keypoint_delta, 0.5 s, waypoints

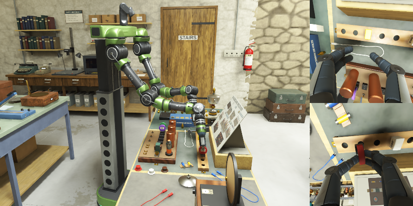R 293 690 1340, 13 99 -2, 12 0 99, 7, tips 0 -11 143, 12 12 146, -12 13 146. L 288 638 1646, 14 98 16, -11 17 -98, 39, tips 0 29 145, 12 -28 147, -12 -27 146. Base. Camera 801, 0 29 96, 100 1 0

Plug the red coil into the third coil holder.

R459364552501499505499500491t500529482i500471485m500474486 L541584490511499498511496506t500499500i500500500m500500500 B500500500
